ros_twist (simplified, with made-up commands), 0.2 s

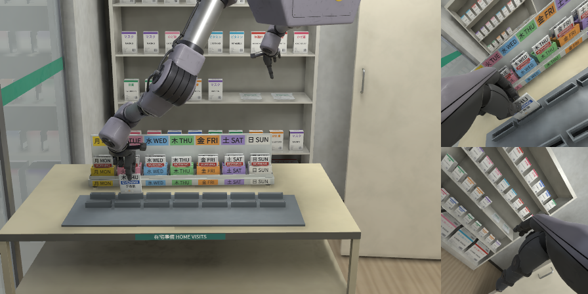R 768 -443 308, 25 -39 -89, 82 -40 41, 96, tips 15 -12 123, 26 105 124, 5 106 125, -16 106 122, -40 102 103. L 334 412 90, 13 -8 -99, -85 50 -15, 1, tips 15 -39 124, 21 -55 125, 5 -55 125, -11 -40 64, -27 -38 58. Base. Camera -1238 994 700, 82 -48 -30, -51 -86 0

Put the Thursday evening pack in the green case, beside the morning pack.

right_twist: {linear: {x: 0.000, y: 0.000, z: 0.000}, angular: {x: 0.00, y: 0.00, z: 0.00}}
right_gripper: {position: 0.096}
right_thumb: {thumb_x: 0.000, thumb_y: 0.000, thumb_z: 0.000}
right_index: {index_x: 0.000, index_y: 0.000, index_z: 0.000}
right_middle: {middle_x: 0.000, middle_y: 0.000, middle_z: 0.000}
right_ring: {ring_x: 0.000, ring_y: 0.000, ring_z: 0.000}
right_little: {little_x: 0.000, little_y: 0.000, little_z: 0.000}
left_twist: {linear: {x: 0.032, y: -0.082, z: 0.180}, angular: {x: 0.00, y: 0.00, z: 0.00}}
left_gripper: {position: 0.000}
left_thumb: {thumb_x: 0.000, thumb_y: 0.011, thumb_z: 0.002}
left_index: {index_x: -0.004, index_y: 0.007, index_z: -0.005}
left_middle: {middle_x: 0.000, middle_y: 0.000, middle_z: 0.000}
left_ring: {ring_x: 0.000, ring_y: 0.000, ring_z: -0.009}
left_little: {little_x: 0.000, little_y: 0.000, little_z: -0.007}
cmd_vel: {linear: {x: 0.000, y: 0.000}, angular: {z: 0.00}}
